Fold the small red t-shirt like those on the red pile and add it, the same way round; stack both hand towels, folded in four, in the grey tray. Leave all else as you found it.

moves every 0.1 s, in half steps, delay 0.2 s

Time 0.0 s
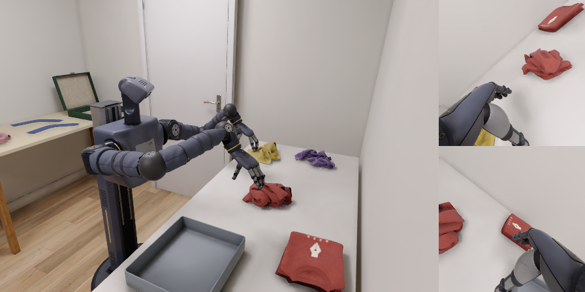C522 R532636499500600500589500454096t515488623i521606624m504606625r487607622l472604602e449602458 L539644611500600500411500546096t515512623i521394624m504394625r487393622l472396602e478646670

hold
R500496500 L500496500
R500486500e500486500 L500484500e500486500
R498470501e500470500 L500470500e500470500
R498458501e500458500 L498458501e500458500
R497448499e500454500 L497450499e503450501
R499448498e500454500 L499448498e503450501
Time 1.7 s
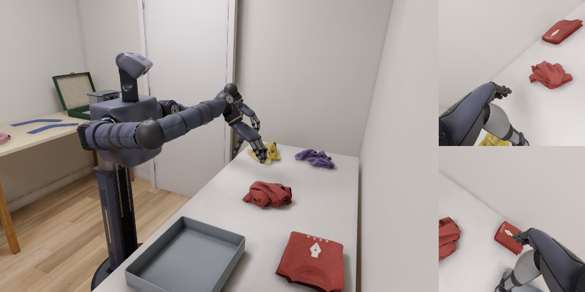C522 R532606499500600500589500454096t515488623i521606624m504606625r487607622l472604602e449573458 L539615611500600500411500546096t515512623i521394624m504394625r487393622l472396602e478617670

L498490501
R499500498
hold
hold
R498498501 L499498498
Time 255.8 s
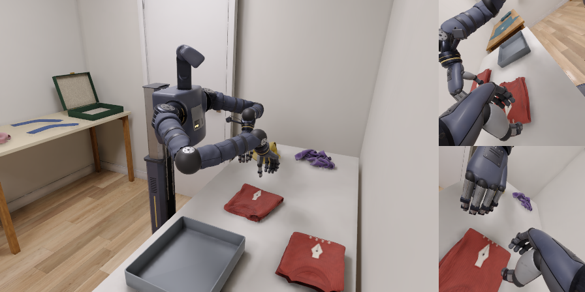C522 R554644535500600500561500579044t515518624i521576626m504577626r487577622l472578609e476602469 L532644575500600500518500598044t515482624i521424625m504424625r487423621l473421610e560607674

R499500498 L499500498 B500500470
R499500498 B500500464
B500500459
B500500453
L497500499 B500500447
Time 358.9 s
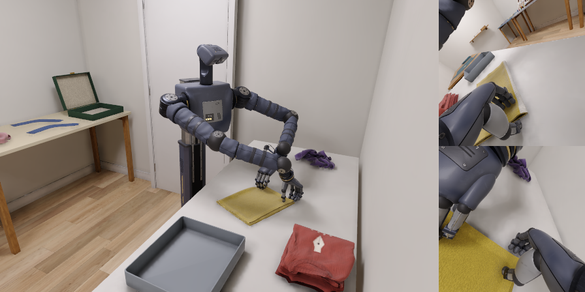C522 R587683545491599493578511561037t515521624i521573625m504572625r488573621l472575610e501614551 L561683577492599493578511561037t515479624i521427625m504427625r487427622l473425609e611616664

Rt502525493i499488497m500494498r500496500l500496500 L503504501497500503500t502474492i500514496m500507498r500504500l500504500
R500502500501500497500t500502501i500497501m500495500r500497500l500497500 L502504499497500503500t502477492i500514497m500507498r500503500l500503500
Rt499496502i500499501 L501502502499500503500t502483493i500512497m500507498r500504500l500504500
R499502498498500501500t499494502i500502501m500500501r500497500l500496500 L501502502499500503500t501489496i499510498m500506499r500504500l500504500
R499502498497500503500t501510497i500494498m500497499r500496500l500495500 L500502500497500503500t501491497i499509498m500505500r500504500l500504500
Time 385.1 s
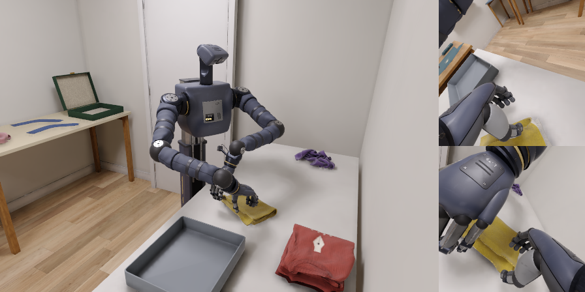C522 R529669505511599509576486564052t514514625i521580625m504581625r487581622l472582609e442616523 L506670531511599509575486564047t515484624i521422626m504422625r488422621l472419609e575613598

R545454534488500513500t501503500i500499500m500499500l500499500 L549456537488500513500
R546466536488500513500t500498500i500499500m500499500 L549464539488500513500
R543478535491500510500e535476495 L549478539492500512500
R542486531494500507500 L552488540495500508500
R545490532497500503500 L556492545495500508500e554498567
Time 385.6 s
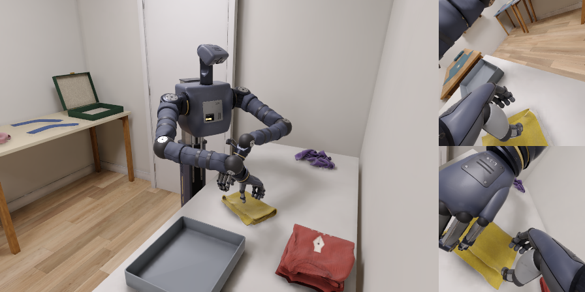C522 R538661512500600500576500564047t515517624i521578625m504579625r487579622l472581609e449609522 L516661539500600499576500565047t515484624i521422626m504422625r488422621l472419609e592614612

R547492533497500503500 L559492548495500508500
R550492534496500506500 L565494552494500507500
R550494534496500506500 L567496556494500507500
R550496534497500503500 L570498559496500506500
R549498532497500503500 L567498556496500506500
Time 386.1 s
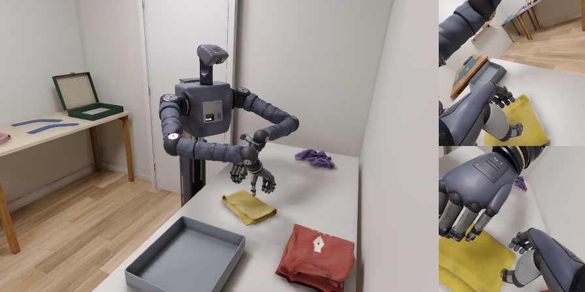C522 R550659521495600496576506564048t515516624i521578625m504579625r487579622l472581609e461607523 L531659551493600493576509565047t515484624i521422626m504422625r488422621l472419609e605614632

R531498520 L543498535498500505500
hold
hold
R495502498
hold
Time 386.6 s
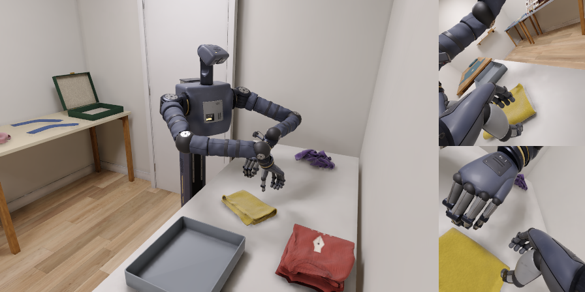C522 R558658526493600495576509564048t515516624i521578625m504579625r487579622l472581609e468607525 L543658560489599491575514564047t515484624i521422626m504422625r488422621l472419609e610613645

R503502501t500501500r500499500l500499500 L500504500t500499500m500501500r500501500l500501500
R506518498496502501500t500505500i500498500m500499500e507498502 L496520489498500501500
R506538493495502504500t500501500i500500501m499500500 L489538476
R505544490496504506500i500499500m500499500 L485546472497498503500
R507544491496504506500t500498500 L485544472
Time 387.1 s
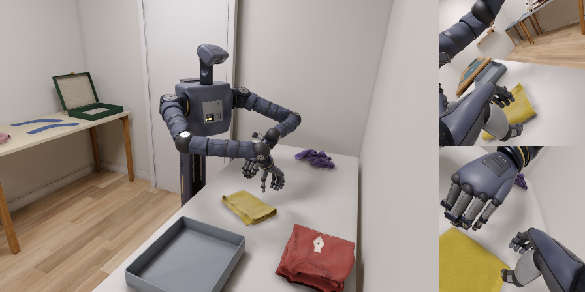C522 R559661526492599493577510563045t515518624i521577625m504578625r488578622l472580609e469607526 L542661558489599490575515564046t515484624i521422626m504423625r488422621l472420609e608615643

R506538493496504506500 L489540476497498503500
R506536498496504506500 L491536482497498503500e489516487
R503534497493504505500 L494534490497498503500
R504532499495504504500 L497532493
R502530499497502503500 L499530496498500501500
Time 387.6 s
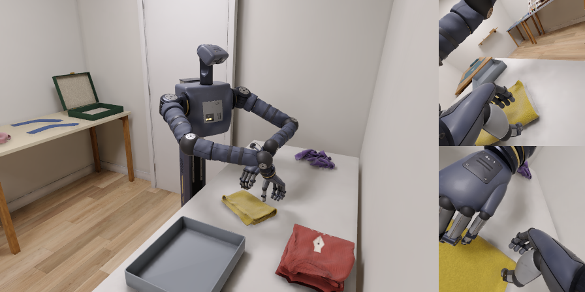C522 R560672523486599490578517560046t515517624i521577625m504578625r488578622l472580609e474610529 L538672552486598488574518565046t515484624i521422626m504423625r488422621l472420609e604621639

R500528500 L497526499498500501500
R500524500 L500526500
R500522500 L500524500
R500522500 L500522500
R500518500 L500518500
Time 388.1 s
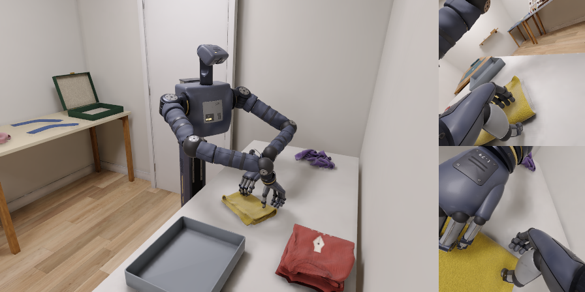C522 R560679523484598488579520559046t515517624i521577625m504578625r488578622l472580609e476614531 L538680551485598487573520565046t515484624i521422626m504423625r488422621l472420609e602625639

R500510500 L501510502
hold
Li500501499
hold
Rt500504500i500496500m500496500r500495500l500496500 L500504500t500496501i500505500m500503501r500504500l500504500
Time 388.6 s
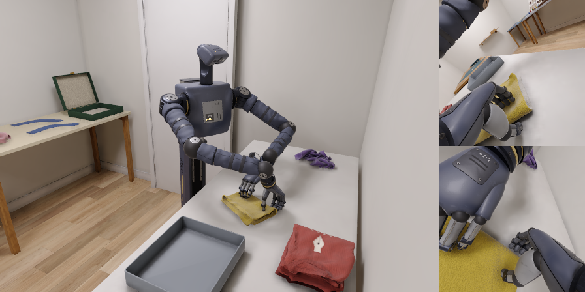C522 R560682523484598488579520559046t515516624i521577625m504578625r488578622l472580609e477615532 L538682551485598487573520565046t515483624i521422625m504423625r488422621l472420609e602626640

R497502499t500505500m500495500l500495500 L497504499499500503500t500496500m500504500r500505500
R497502497499502503500i500496500m500495500l500495500 L497506499497500503500t500496500m500504500l500504500
R497502497497502503500t501509499i500497500m500499500r500495500l500495500 L497506499497500503500t500496499i500502500m500501500r500505500l500506500
R499502496497500503500t502520496i500491499m500496499r500495500l500495500 L499506498497500503500t501487498i500506499m500503500r500504500
R497502497498500505500t503531491i499485497m500492498r500495500l500496500 L499506498496500506500t502477494i499512498m500506499r500504500
R497502499496500506500t503528491i499485496m500491498r500496500l500496500 L497504499496500506500t503471490i499516496m500509498r500503500l500502500
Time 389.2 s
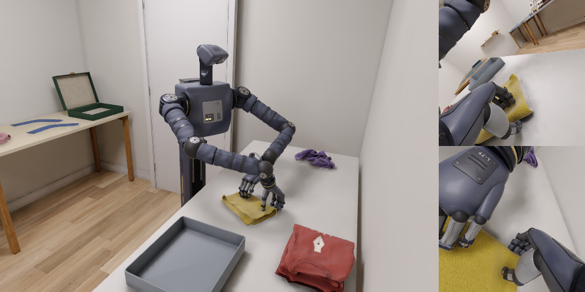C522 R560682522482597486578523558031t515525624i521570625m504572625r488570622l472572609e477614532 L537682551483597484573523564034t515476624i521427625m504427625r488429622l472428609e602627640

R499502498494500507500t502521492i500486496m500491498r500495499l500495500 L499504498496500506500t503477491i499515496m500509497r500504500l500504500
R499500498494500507500r500495499l500495500 L499504498494500507500t502485494i500513496m500509498r500505500l500505500
R499502498495500508500t501515494i500487497m500493499r500495500l500495500 L500504500495500508500
R497504499493500509500t501516493i499487496r500496500e514488503 L499504498495500508500t502487496i500513497m501508499r500504500l500503500
R497504497493500509500t501517493i499486496m500493498r500496500l501497500 L497504499495500508500t502486495m501508498r500504500l500503500
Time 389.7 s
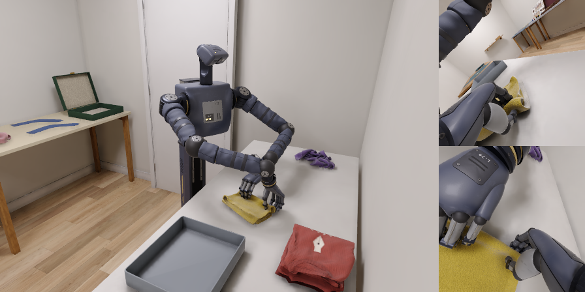C522 R559682522477596482577529556008t518541620i521563624m504565624r487564621l472566609e479613532 L537682550477595479571531563008t515457619i520435624m504433624r488434622l472433609e601630643

R496502495493500509500t501518492i499485495m500493498r500496500l501497500 L497504499494498507500i500514496m500509498r500505500
L497504499t502485494i500516495m500509497l501503500
R496502495499500503500t501519492i500485495m501493498r500497499l500498500 L495504498499500503500m500509497r500504499
Rm501493498r500497499 L495504498t502484493r500504499l500502500
R496502495t501520492i500484495l500499500 L495504498i499516495m501510497r500504499l500502500
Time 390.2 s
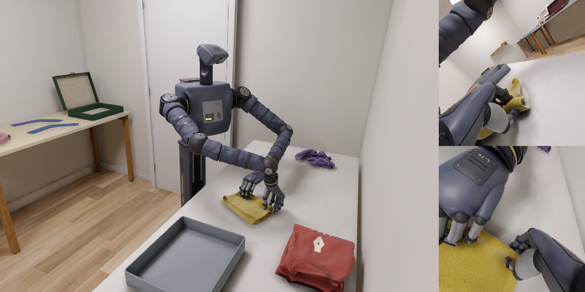C522 R558682522470593478575537555007t518540621i520562625m504562624r487561622l473561609e482611533 L536682549472593475569538562007t516457620i521435625m504435625r487436623l472437609e599632645

R496502495t500520491m500492497r500497500l500499500 L495502498r500504499
R496502495t500521491i499483494l500498500 Lt502483493
Rm500491497r501496499 L497504499i499517494r500504499l500501500
Lm500510496
Rt501522490i500482494 Lt502482492r500504499
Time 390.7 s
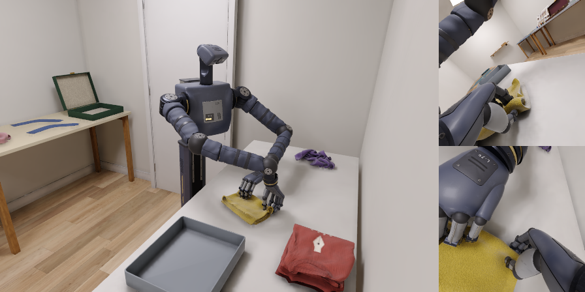C522 R557682521470593478575537555007t518540622i521562625m504562625r487560623l473559609e481611533 L535682548472592474569538561006t516457620i521436625m504436626r487438622l473439609e599632644

Rl500499500 Ll500501500
hold
Rm501491497r500496499 Lr501504499
R499502498 L498502501502500499500
R497494497501498497500 L497494499503504497500
R494484496504496494500t500523489i498482493m500491496l500499500 L495486498505506496500
R493476494504494494500 L493476494505506496500i500518494
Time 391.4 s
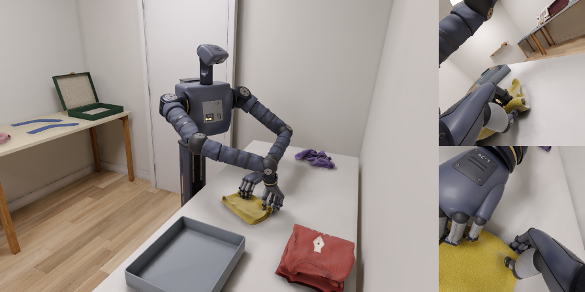C522 R557682521471593478575537556007t519540622i522562626m505561625r487558622l472557609e480611532 L535682548472593475570537561006t516457620i520435625m504436626r487439622l472440609e599632643

R493472492504496494500 L492470495506506493500
R493466492506498493500 L491464493505504492500r500504499e510468470
R488460492507500491500 L488460492505502492500t502481492e509464469
R485454489507500491500 L485456489508500493500m500510496l500501500
R484456487507500491500 L483456489508500493500
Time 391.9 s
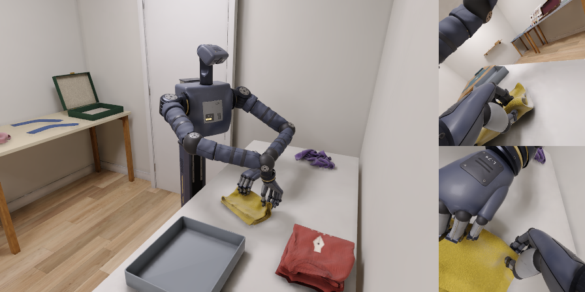C522 R555674519477596482575529559006t518540622i520562626m504561625r487557622l472556609e474608528 L533674547477596481575529560006t516457621i521436626m504437626r487439623l472440609e601625637

R491472493 L489470494504500494500
R497490499 Lt502480491i499518494
Lm501510496r501504499
hold
Li499519493m501511496l500501500
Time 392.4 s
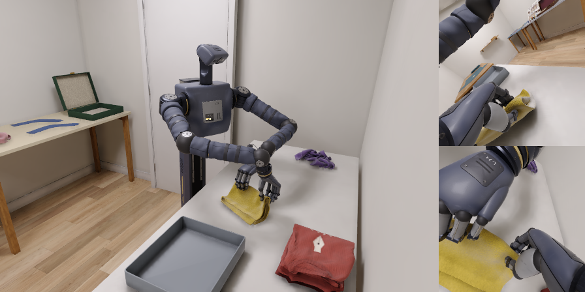C522 R553668518481597485576524560006t518540622i520562626m504561625r487557622l472556609e470607526 L531668545481597485576524561006t516457621i522436626m503437626r487440623l472441610e602621632

Lr500504499
R499500498 L497498499
R499500498 Lt502479490
Li498519493r501504499
hold
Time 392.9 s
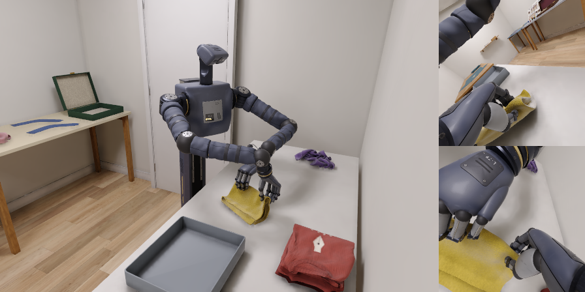C522 R553668517481597485576524560006t518540622i520562626m504561625r487557622l472556609e470607526 L531668545481597485576524561006t516458621i522436626m504437626r487440623l472442610e602621632

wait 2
R491484493501500497500 L491484493502502499500
R482468486503502497500 L482466486503502497500
R478458483504502494500e470478484 L476456483504502494500
R478454483504502494500 L478456487504502494500
R482450486504502494500 L482452488502500495500
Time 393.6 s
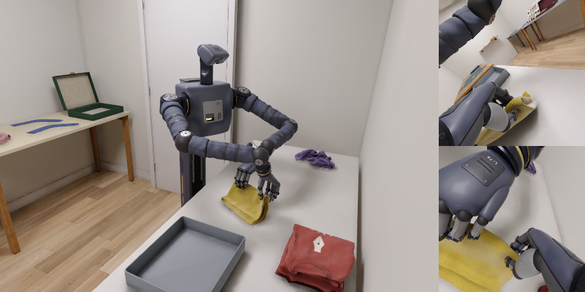C522 R551663516483598486577522560006t518540622i520562626m504561625r487557622l472556609e466604524 L529663543483598487577522560006t516458621i521436626m504437626r487441623l472442610e601618627

R484448487505502496500 L486448491503500497500
R484446487503502497500 L486444492503504497500
R485444489503504497500 L488442492503504497500e498460473
R485438489501506497500 L488438492501504497500r500504498
R486434491501506497500t501522490 L491434493501504497500
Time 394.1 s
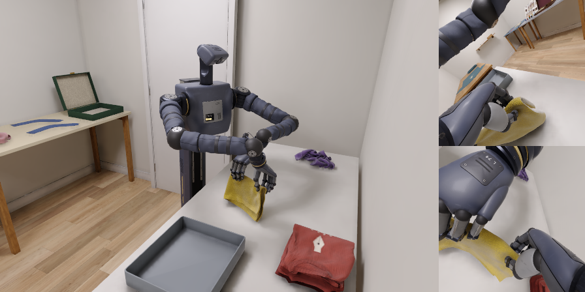C522 R546650512487599490579517559006t518541622i520562626m504561625r487558622l472556609e459599521 L525650540487599490579517559006t516458622i521436626m504438626r487441623l472442610e600609620

R488430492501504497500 L494430496501506497500l500501500
R491432493504504499500e490466495 L495434498
R493456494 L497458497502502499500
R497486499500502500500 L497484499
hold
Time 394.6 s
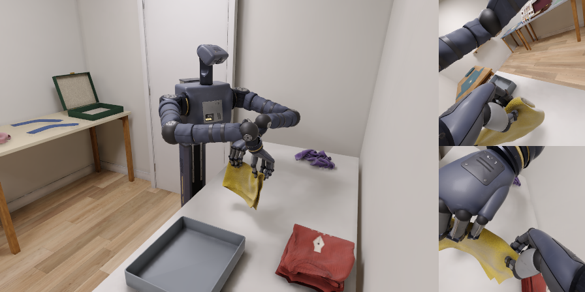C522 R543632510489599492581514556006t518541622i520562626m504561625r487558622l472556609e456591519 L523632539489599491581514556006t516458622i521436626m504438626r487441623l472443610e599601615

R502502499
L501500502
hold
hold
hold
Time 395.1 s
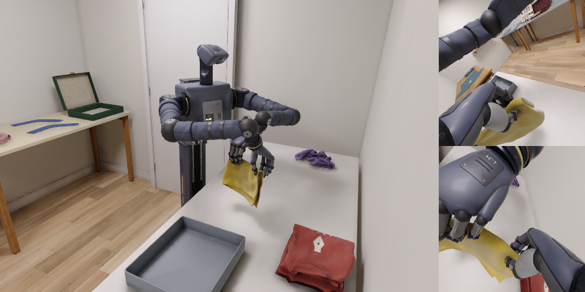C522 R543632509488599492582514556006t518541622i520562626m504561625r487558622l472556609e456592519 L523632539489599492582514556006t516458622i521436626m504438626r487441622l472443610e599600615

hold
hold
hold
hold
hold
